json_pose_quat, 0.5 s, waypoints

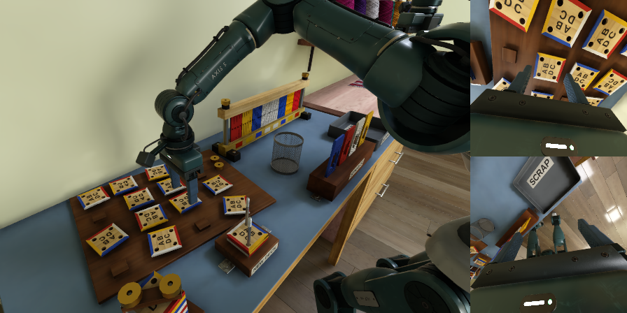R 400 -117 302, 0 0 -100, 0 -100 0, 110. L 269 587 55, 0 1 -100, 91 42 0, 65. Base. Camera -196 607 439, 81 -25 -53, -29 -96 2
{"right": {"position": [0.400, -0.117, 0.302], "rotation": [0.001, -1.000, 0.001, 0.000], "gripper": 0.110}, "left": {"position": [0.269, 0.587, 0.055], "rotation": [0.002, -0.538, -0.843, -0.002], "gripper": 0.065}, "base": [0.000, 0.000, 0.000]}

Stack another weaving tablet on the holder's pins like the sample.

{"right": {"position": [0.400, -0.116, 0.302]}, "left": {"position": [0.269, 0.587, 0.030], "rotation": [0.002, -0.536, -0.844, -0.002]}}
